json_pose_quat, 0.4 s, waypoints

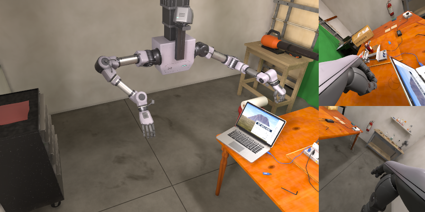R 436 -372 347, 0 0 -100, 100 0 0, 96, tips 15 -12 123, 26 105 124, 5 106 125, -16 106 122, -40 102 103. L 472 691 318, 0 0 -100, -87 -50 0, 0, tips 15 -41 124, 21 -51 125, 5 -51 125, -12 -41 60, -27 -39 55. Base. Camera 1575 -782 1354, -76 32 -56, 39 92 -1
{"right": {"position": [0.436, -0.372, 0.347], "rotation": [0.000, -0.707, -0.707, 0.000], "gripper": 0.096, "thumb": [0.015, -0.012, 0.123], "index": [0.026, 0.105, 0.124], "middle": [0.005, 0.106, 0.125], "ring": [-0.016, 0.106, 0.122], "little": [-0.040, 0.102, 0.103]}, "left": {"position": [0.472, 0.691, 0.318], "rotation": [0.001, 0.866, -0.501, 0.002], "gripper": 0.000, "thumb": [0.015, -0.041, 0.124], "index": [0.021, -0.051, 0.125], "middle": [0.005, -0.051, 0.125], "ring": [-0.012, -0.041, 0.060], "little": [-0.027, -0.039, 0.055]}, "base": [0.000, 0.000, 0.000]}

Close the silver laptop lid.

{"left": {"position": [0.478, 0.689, 0.260], "rotation": [0.000, 0.866, -0.500, 0.001], "thumb": [0.015, -0.044, 0.122], "index": [0.021, -0.048, 0.124], "middle": [0.005, -0.049, 0.124], "ring": [-0.011, -0.041, 0.060], "little": [-0.027, -0.038, 0.055]}}
